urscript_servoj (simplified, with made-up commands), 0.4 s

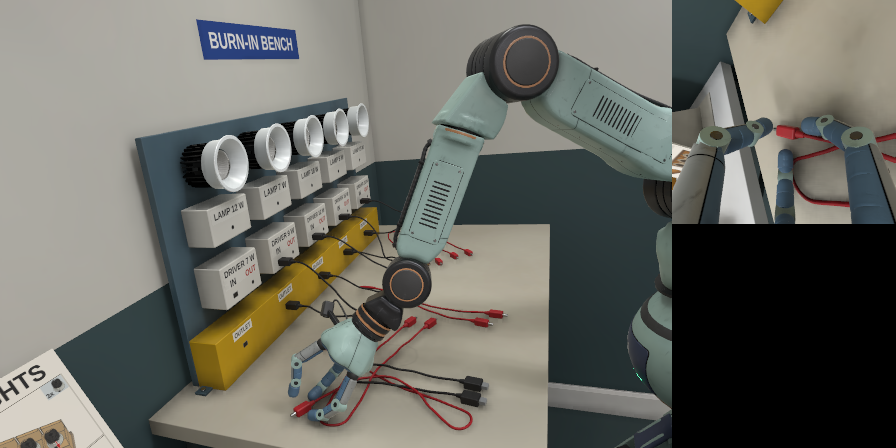R joints -31 40 105 19 -20 162, 545 339 827, 64 32 -70, -63 -31 -72, 37, tips 0 -22 147, 23 16 147, -25 16 147. Torso joints 229. Base. Camera 180 926 1298, 41 -87 -27, -91 -39 -13
servoj([-0.5446, 0.6939, 1.8393, 0.3241, -0.3566, 2.8283])
rq_move(188)
set_thumb([0.000, -0.022, 0.147])
set_index([0.023, 0.016, 0.147])
set_middle([-0.025, 0.016, 0.147])
set_torso([0.229])
set_base([0.000, 0.000, 0.0000])

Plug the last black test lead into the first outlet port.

servoj([-0.5491, 0.6206, 1.8500, 0.3975, -0.3004, 2.7540])
rq_move(202)
set_index([0.020, 0.012, 0.147])
set_middle([-0.021, 0.012, 0.147])
set_base([0.000, 0.000, -0.0001])
